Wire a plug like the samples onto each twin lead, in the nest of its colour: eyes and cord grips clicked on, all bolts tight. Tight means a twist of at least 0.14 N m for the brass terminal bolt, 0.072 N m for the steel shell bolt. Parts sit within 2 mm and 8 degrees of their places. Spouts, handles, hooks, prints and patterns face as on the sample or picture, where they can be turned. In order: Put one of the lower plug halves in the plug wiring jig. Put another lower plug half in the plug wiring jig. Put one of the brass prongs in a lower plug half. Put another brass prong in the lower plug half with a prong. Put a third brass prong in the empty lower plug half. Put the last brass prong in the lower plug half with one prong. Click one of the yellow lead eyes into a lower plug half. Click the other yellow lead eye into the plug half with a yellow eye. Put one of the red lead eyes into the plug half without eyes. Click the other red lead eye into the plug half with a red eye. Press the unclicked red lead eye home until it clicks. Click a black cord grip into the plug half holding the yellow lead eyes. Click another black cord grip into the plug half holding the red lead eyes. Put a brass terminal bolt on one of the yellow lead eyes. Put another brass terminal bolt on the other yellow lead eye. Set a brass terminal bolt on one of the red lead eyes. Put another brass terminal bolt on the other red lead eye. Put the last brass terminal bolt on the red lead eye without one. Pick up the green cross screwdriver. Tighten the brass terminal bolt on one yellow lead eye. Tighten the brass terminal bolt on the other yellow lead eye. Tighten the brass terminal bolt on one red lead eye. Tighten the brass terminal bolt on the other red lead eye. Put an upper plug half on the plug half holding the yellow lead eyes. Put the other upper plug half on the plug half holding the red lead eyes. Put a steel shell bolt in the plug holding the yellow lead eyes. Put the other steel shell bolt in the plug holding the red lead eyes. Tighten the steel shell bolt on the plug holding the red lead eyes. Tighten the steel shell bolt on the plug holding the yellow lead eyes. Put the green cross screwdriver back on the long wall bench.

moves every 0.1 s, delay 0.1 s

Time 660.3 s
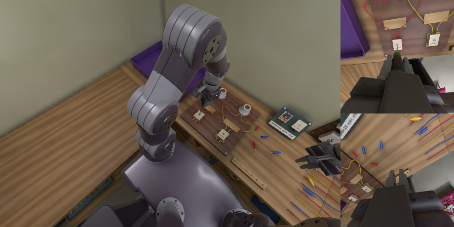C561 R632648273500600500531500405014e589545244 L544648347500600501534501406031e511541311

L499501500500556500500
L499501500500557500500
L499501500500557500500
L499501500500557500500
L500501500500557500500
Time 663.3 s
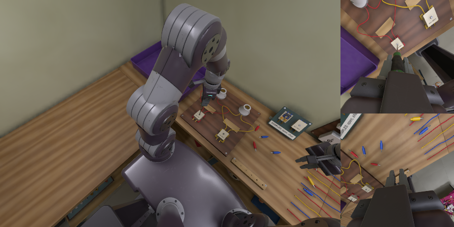C561 R632648273500600500531500405014e589545244 L544647347500600500495500400031e511541311

L499503499500507500500
L499501499500515500500
L499501499500511500500
hold
hold
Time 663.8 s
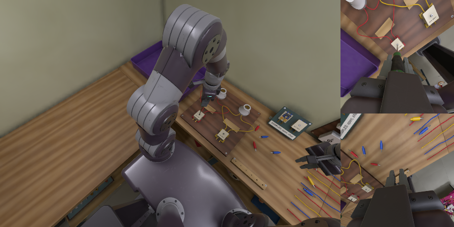C561 R632648273500600500531500405014e589545244 L544648347500600501485501401031e511541311

L499501500499525500500
L499501500499546500500
L499501500500534500500
L499501499500513500500
hold
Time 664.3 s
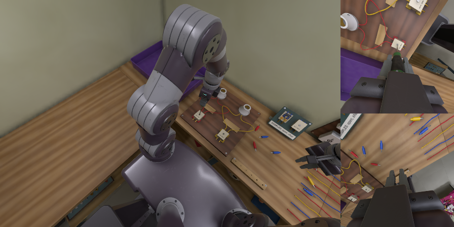C561 R632648273500600500531500405014e589545244 L544648347500600501446501416031e511541312

hold
L499501500500526500500
L499501500500546500500
L499501500500534500500
L499501499
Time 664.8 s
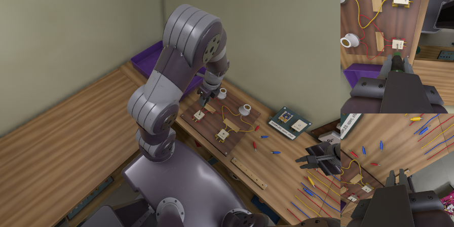C561 R632648273500600500531500405014e589545244 L544648347501600500417501444031e511541312

L499501499500504500500
hold
hold
L499501499500495500500
L499500499500489500500
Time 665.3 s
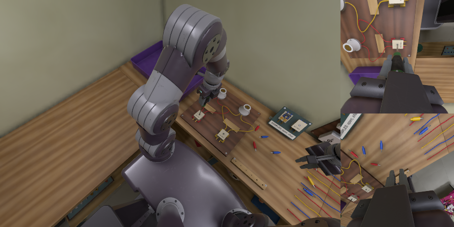C561 R632648273500600500531500405014e589545244 L544648347500600501415501447031e511541312

L499500499500491500500
hold
hold
L499499499
L499498499
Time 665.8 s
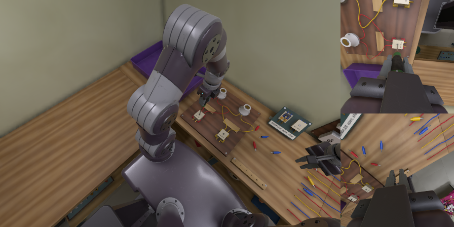C561 R632648273500600500531500405014e589545244 L544648347500600501421501438031e511541312

L499497500
L499496500
L499494499
L499492499
L500493499
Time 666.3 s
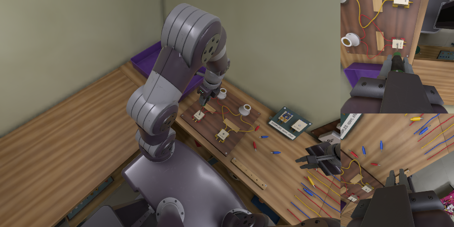C561 R632648273500600500531500405014e589545243 L544646347500600501421501439031e510541311

L500496500
L499498500
hold
L499499499500499500500
hold
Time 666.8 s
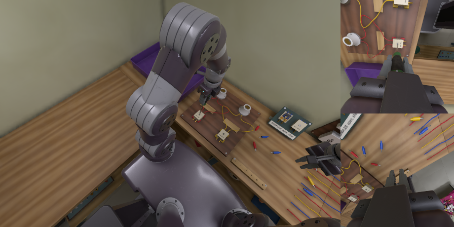C561 R632648273500600500531500405014e589545243 L544645347500600501421501438031e510540310

hold
L500492499500499500500
L501486498500495500500
L504486495500485500500
L506488492500475500500
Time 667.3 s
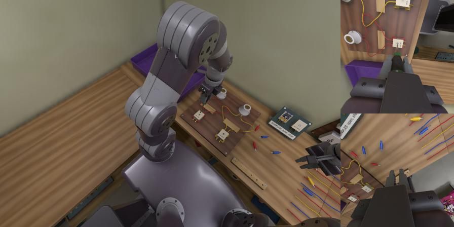C561 R632648273500600500531500405014e589545243 L545641347500600501426501433031e509539309

L508492491500468500500
L509496490500465500500
L510499489500464500500
L510499489500463499500
L509499489500463499500
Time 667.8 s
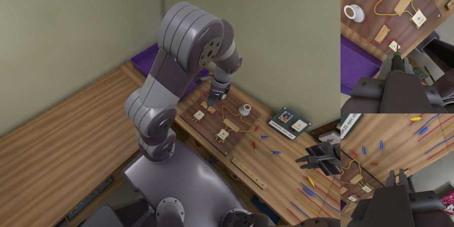C561 R632648273500600500531500405014e589545244 L550639342500600501480501402031e509538306

L509499489500464500500
L509499489500464500500
L509499489500463499500
L509499489499463499500
L509499489499463499500
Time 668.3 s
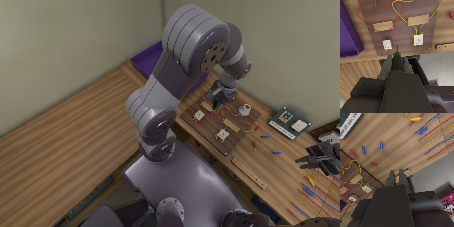C561 R632648273500600500531500405014e589545244 L555639336500600501548501412031e511538304

L509499489500463500500
L509499489500464500500
L509499489500464500500
L509499489500463499500
L509499489500463499500
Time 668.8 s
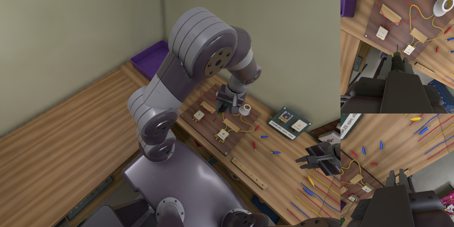C561 R632648273500600500531500405014e589545244 L561639330500600501594501465031e514539303

L509499489500464500500
L509499489500464500500
L509499490500463499500
L509500490500463499500
L509500489500463500500
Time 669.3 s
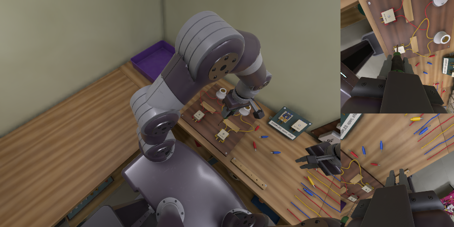C561 R632648273500600500531500405014e589545244 L566638324500600501594500533031e516539301

L509499489500464500500
L509499489500465499500
L508500490500468499500
L506500492500471500500
L505501494500477500500
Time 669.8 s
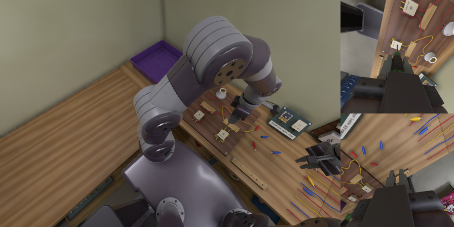C561 R632648273500600500531500405014e589545244 L572639319500600501554500584031e520540300

L504502495500483499500
L502504496500490499500
L500505498500495500500
L499503500
hold
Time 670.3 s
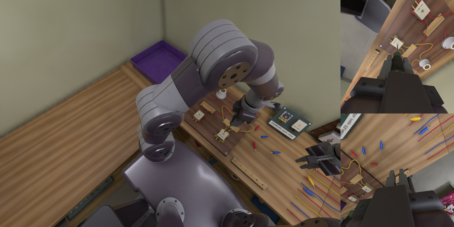C561 R632648273500600500531500405014e589545244 L574641317500600500533500594031e522541299

hold
hold
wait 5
L500503498
L502507498500500499500
L502508499
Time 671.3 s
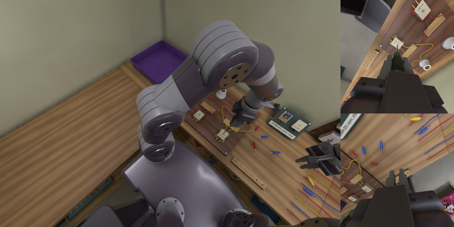C561 R632648273500600500531500405014e589545244 L574643317500600500533500594031e523542299

L500506499
L498504499
L498503500
L499503500
L499503500
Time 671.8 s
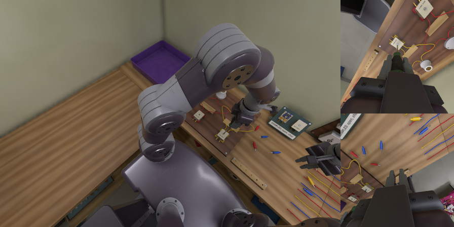C561 R632648273500600500531500405014e589545244 L574646317501600500533499594031e524543300

L499502499
L499502499
hold
L499502500
hold
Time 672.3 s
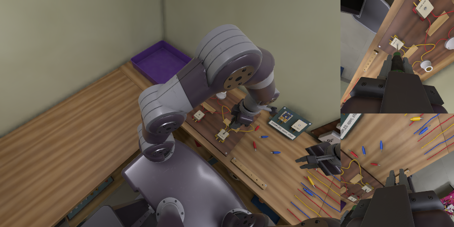C561 R632648273500600500531500405014e589545244 L575647317501600501533499594031e525544300

hold
hold
L498502499500525500500
L498502498500549500500
L498501498500556500500
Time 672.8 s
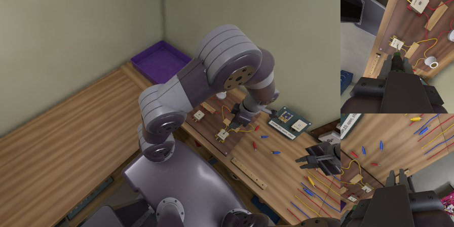C561 R632648273500600500531500405014e589545244 L575647316501600501556499583031e525544300

L498501499499558500500
L498501499499558500500
L498501499500558500500
L498501498500558500500
L498501499500558500500
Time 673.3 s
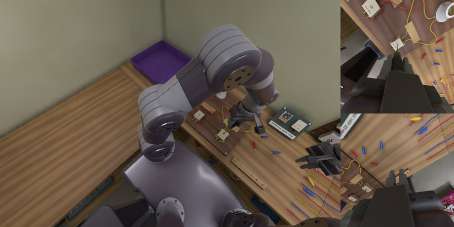C561 R632648273500600500531500405014e589545244 L574647316501600501599499488031e525544300

L498501499499558500500
L498501500499558500500
L498501500500557500500
L498501500500558500500
L498501500500558500500
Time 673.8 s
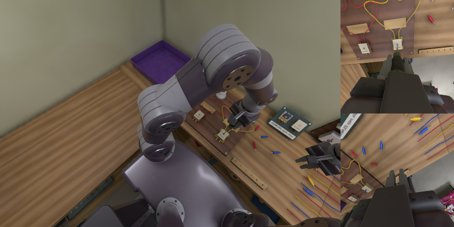C561 R632648273500600500531500405014e589545244 L574647316501600501535500406031e525543300

L498501500500558501500
L498501500500557501500
L498501500500558501500
L498501501500558500500
L499501501500558500500
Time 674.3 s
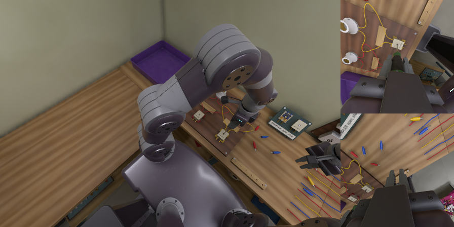C561 R632648273500600500531500405014e589545244 L574647317501600501432501427031e525543300

L499501500500557501500
L499501500500557501500
L499501500500558500500
L499501500500559500500
L499501500500558500500
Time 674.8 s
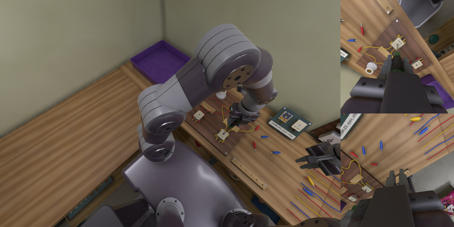C561 R632648273500600500531500405014e589545244 L574647317501600500404501527031e525544300

L500501499500553500500
L499501499501533500500
L499501500500512500500
hold
hold
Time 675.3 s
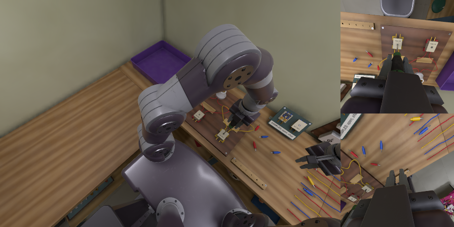C561 R632648273500600500531500405014e589545244 L574647317501600500438501579031e525544301

L498498499501495500500
L498495499501488500500
L498495500500470500500
L498497500500452500500
L498498500500445500500
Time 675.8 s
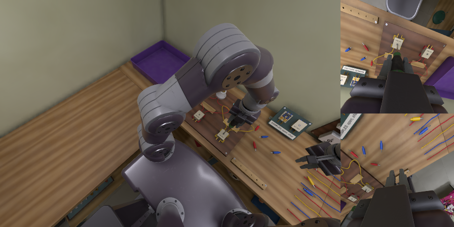C561 R632648273500600500531500405014e589545244 L574646317501600501415500553031e524543300

L498499500500444500500
L498499500500443500500
L498499499500442500500
L498499499500442500500
L499499499500443500500
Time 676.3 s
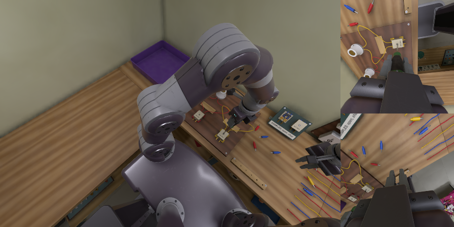C561 R632648273500600500531500405014e589545244 L573646317500600501413501450031e524543300

L499499498500443500500
L499499498500443500500
L499499499500443499500
L499499499500443499500
L499499499500443500500
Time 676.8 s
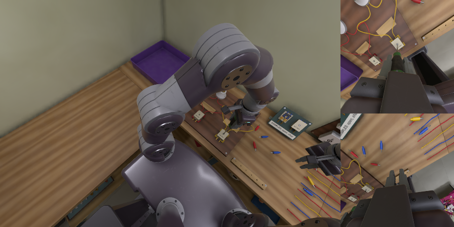C561 R632648273500600500531500405014e589545244 L573646316501600501505501400031e524543300

L500499498499443500500
L500499499500442500500
L500499500500443500500
L500499499500443499500
L500499499500443499500
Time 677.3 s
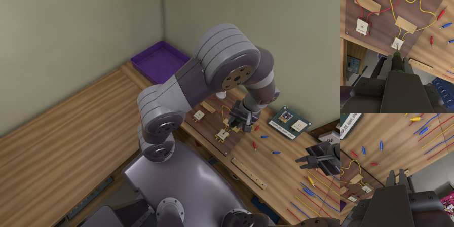C561 R632648273500600500531500405014e589545244 L574646316500600500591500458031e524543300

L500499500500442500500
L500499500500443500500
L500499500500443500500
L499500500500447499500
L499503501500467499500
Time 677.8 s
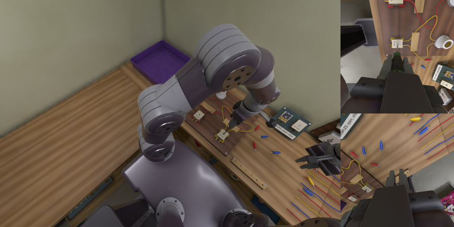C561 R632648273500600500531500405014e589545244 L574646316501600500579500561031e525543300

L499505500500493500500
L499503499500523500500
L498502499500547500500
L498501499500557500500
L498501499500558500500
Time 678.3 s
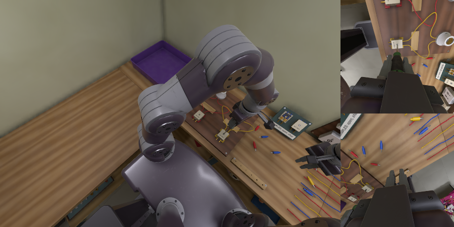C561 R632648273500600500531500405014e589545244 L574647316501600500593499537031e525544300

L498501499500559500500
L497501499500559500500
L497501499500560500500
L497501500500560500500
L498501500500559501500
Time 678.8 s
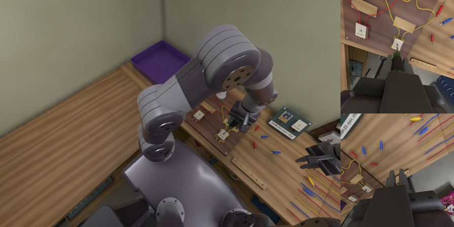C561 R632648273500600500531500405014e589545244 L574647316501600501574500433031e525544300

L498501500500559501500
L498501500500559501500
L497501500500559500500
L498501500500559500500
L498501500500560501500
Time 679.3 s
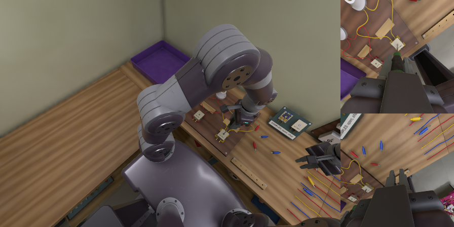C561 R632648273500600500531500405014e589545244 L573647317501600501473501404031e524543300

L499501501500560501500
L499501501500559501500
L499501500500559500500
L499501500501560500500
L499501500501559500500
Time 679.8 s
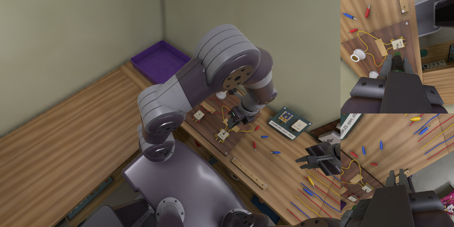C561 R632648273500600500531500405014e589545244 L574647317501600500402501482031e525544300

L499501500500559500500
L499501500500559500500
L499501500500555500500
L499501499501534500500
L499501499501513500500
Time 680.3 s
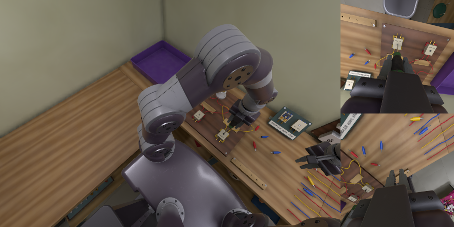C561 R632648273500600500531500405014e589545244 L574647317501600500434501575031e525544300

Le506498501
hold
hold
L498498500500496500500
L498495500500488500500
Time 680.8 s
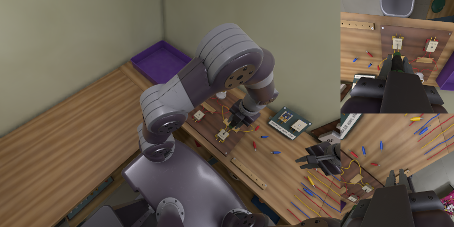C561 R632648273500600500531500405014e589545244 L574647317501600501438500578031e526543300

L498495500500470500500
L498497500500452500500
L498498500500444500500
L498499500500443500500
L498499499500443500500
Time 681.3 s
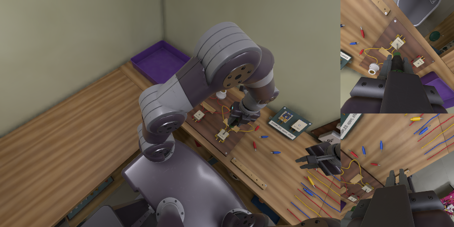C561 R632648273500600500531500405014e589545244 L574646317501600501401501513031e525543300

L498499499500443500500
L498499499500443500500
L498499499500443500500
L498499499500444500500
L499499499500443500500
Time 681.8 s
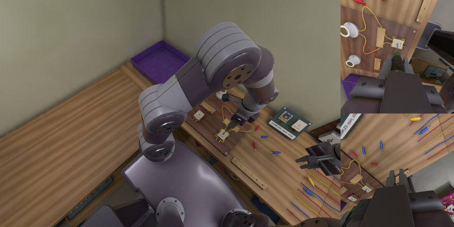C561 R632648273500600500531500405014e589545244 L573646317500600501443501418031e524543300

L499499498500443500500
L499499498500442500500
L500499499500442499500
L500499499500443499500
L500499499499443500500
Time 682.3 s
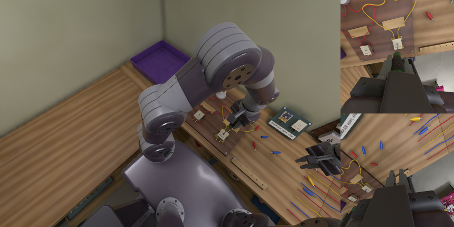C561 R632648273500600500531500405014e589545244 L574646316500600501547500412031e524543300

L500500499499443500500
L500500500500443499500
L500499500500443499500
L499498500500443500500
L499499500500443500500
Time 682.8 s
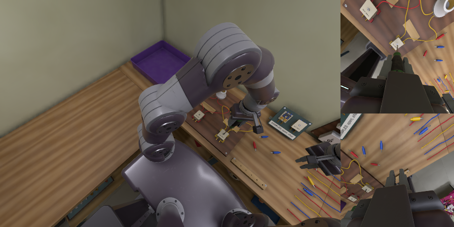C561 R632648273500600500531500405014e589545244 L574646316501600500600499502031e525543300

L500499500500443500500
L500500500500447500500
L499502500500467500500
L499505500500493500500
L499503499500523500500
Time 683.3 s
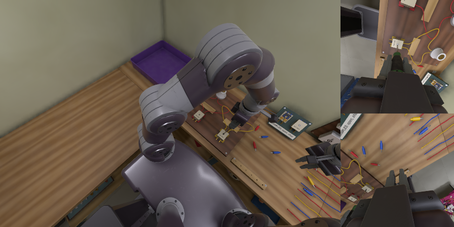C561 R632648273500600500531500405014e589545244 L574647316501600500567500575031e525543300

L498501499500547500500
L498501499500557500500
L498501499500558500500
L498501499500559500500
L498501499500560500500
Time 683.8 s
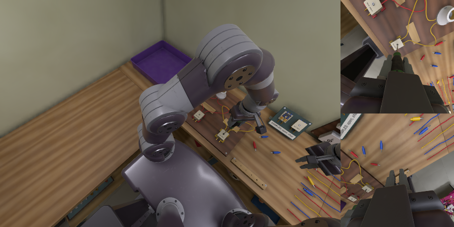C561 R632648273500600500531500405014e589545244 L574647316501600500600499494031e526543300

L498501500500559500500
L497501500500559500500
L497501500500559500500
L498501500500559500500
L498501500500559501500
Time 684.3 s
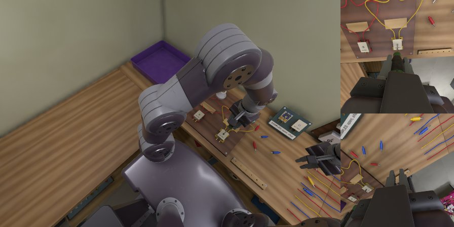C561 R632648273500600500531500405014e589545244 L574647316501600500538500408031e525543300

L498501500500559501500
L498501500500559500500
L498501501500560500500
L499501501500559500500
L499501500501559501500
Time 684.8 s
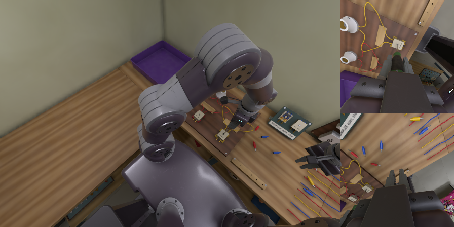C561 R632648273500600500531500405014e589545244 L574647317501600500434501425031e525543300

L499501500501559500500
L499501501500559500500
L499501501500559500500
L499501500501560500500
L500501499501559500500
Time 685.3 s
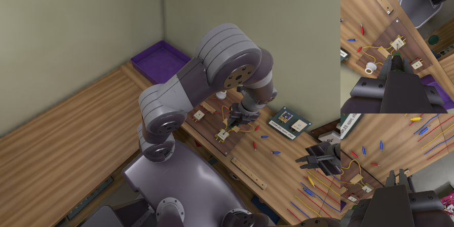C561 R632648273500600500531500405014e589545244 L574647317501600500404501526031e525544301

L500501499501555500500
L499501500500535500500
L499501500500512500500
hold
hold
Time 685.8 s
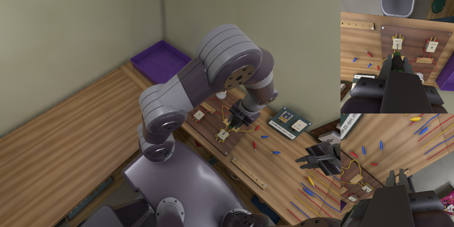C561 R632648273500600500531500405014e589545244 L574647317501600500438500578031e526544301

L498498500500496500500
L498495500500489500500
L498495500500470500500
L498497500500452500500
L498498500500445500500
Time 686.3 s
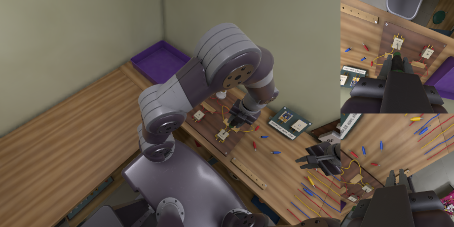C561 R632648273500600500531500405014e589545244 L574646317501600500415500553031e525543300

L498499500500444500500
L498499499500443500500
L498499499500442500500
L498499499500443500500
L498499499500443500500
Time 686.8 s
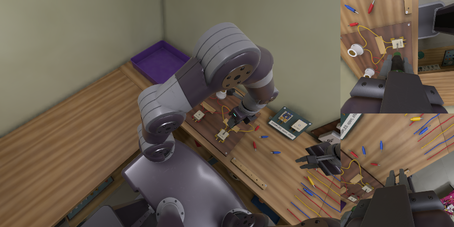C561 R632648273500600500531500405014e589545244 L573646317501600501413501450031e524543300

L499499498500443500500
L499499498500443500500
L499500499499443500500
L499500499499443500500
L499499499500443500500
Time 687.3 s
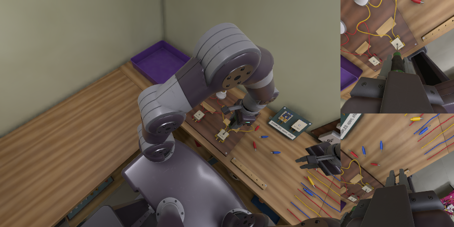C561 R632648273500600500531500405014e589545244 L573646316500600500504500400031e524543300

L500499499500442500500
L500499499500443500500
L500499499500443500500
L500499499500443499500
L500499500500443499500
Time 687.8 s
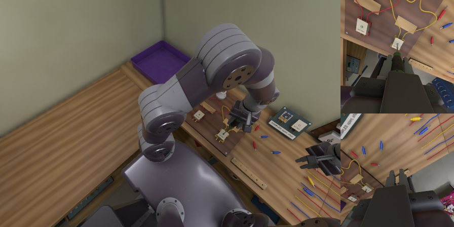C561 R632648273500600500531500405014e589545244 L574646316500600500591500459031e525543300

L500499500500443500500
L500499500500443500500
L500499500500443500500
L499499501500447500500
L499502500500467500500
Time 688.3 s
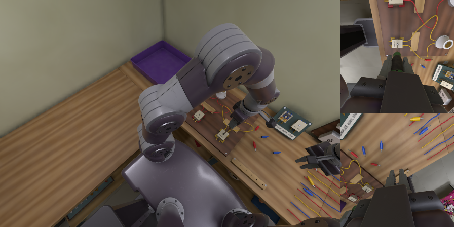C561 R632648273500600500531500405014e589545244 L574646316500600500579500561031e525543300

L499505500501492499500
L499504499501523499500
L498502499500547500500
L498501499500557500500
L498501499500559500500
